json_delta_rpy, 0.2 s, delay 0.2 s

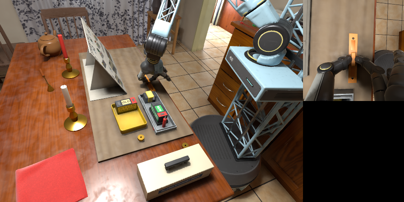R 599 -82 42, 5 -36 -93, -96 -28 6, 5, tips 0 -16 175, 30 116 164, 0 12 177, -30 116 164. Camera 681 741 648, -10 -72 -68, -100 7 7

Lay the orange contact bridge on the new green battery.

{"arm": {"position": {"x": -2.8, "y": 20.4, "z": 32.6}, "grip": 0.00, "index": {"index_x": 0.0, "index_y": -4.6, "index_z": 2.9}, "ring": {"ring_x": 0.0, "ring_y": -4.6, "ring_z": 2.9}}}
